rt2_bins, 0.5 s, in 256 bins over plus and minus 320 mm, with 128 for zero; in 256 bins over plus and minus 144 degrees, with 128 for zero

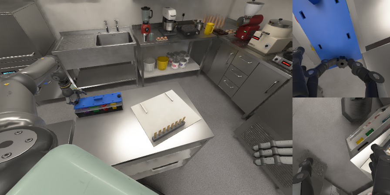R 378 -304 367, 0 0 -100, 0 100 0, 126, tips 0 -75 145, 23 74 147, 0 74 147, -23 74 147. L 408 734 111, -1 -1 -100, -98 -22 1, 21, tips 0 22 144, 23 -86 141, 0 -16 146, -23 -88 140. Base. Head 25 47. Camera 126 35 754, 61 29 -74, 43 -90 0

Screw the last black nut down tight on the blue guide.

0 128 128 128 128 128 128 0 128 128 128 128 128 128 128 128 128 128 128 128 127 128 128 128 128 72 243 128 128 128 128 130 129 128 128 128 128 130 129 128 128 128 128 128
